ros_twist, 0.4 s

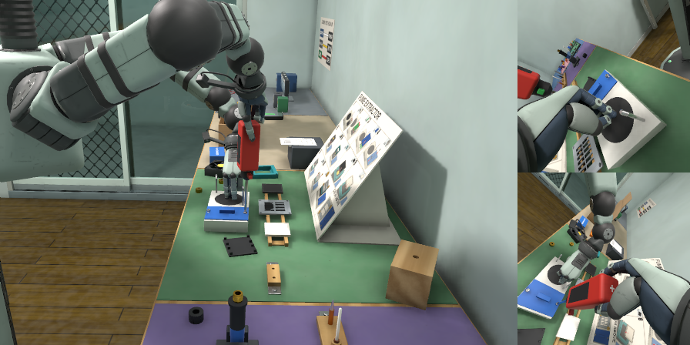R 456 -169 227, -2 3 -100, 71 70 1, 31, tips -4 16 102, 22 57 105, 11 63 105, -8 36 46. L 462 -81 41, 1 -1 -100, 53 85 0, 0, tips 11 -38 100, 21 -38 104, 3 -42 104, -9 -35 50. Base. Camera -9 -966 495, 49 79 -36, 85 -52 3

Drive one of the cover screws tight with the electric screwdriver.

right_twist: {linear: {x: 0.001, y: -0.016, z: 0.011}, angular: {x: 0.08, y: -0.05, z: 1.33}}
right_gripper: {position: 0.020}
right_thumb: {thumb_x: 0.006, thumb_y: 0.001, thumb_z: -0.001}
right_index: {index_x: 0.000, index_y: 0.000, index_z: 0.000}
right_middle: {middle_x: 0.000, middle_y: 0.000, middle_z: 0.000}
right_ring: {ring_x: 0.000, ring_y: 0.000, ring_z: 0.000}
left_twist: {linear: {x: 0.001, y: 0.000, z: -0.001}, angular: {x: 0.00, y: 0.00, z: 0.00}}
left_gripper: {position: 0.000}
left_thumb: {thumb_x: 0.000, thumb_y: 0.000, thumb_z: 0.000}
left_index: {index_x: 0.000, index_y: 0.000, index_z: 0.000}
left_middle: {middle_x: 0.000, middle_y: 0.000, middle_z: 0.000}
left_ring: {ring_x: 0.000, ring_y: 0.000, ring_z: 0.000}
cmd_vel: {linear: {x: 0.000, y: 0.000}, angular: {z: 0.000}}
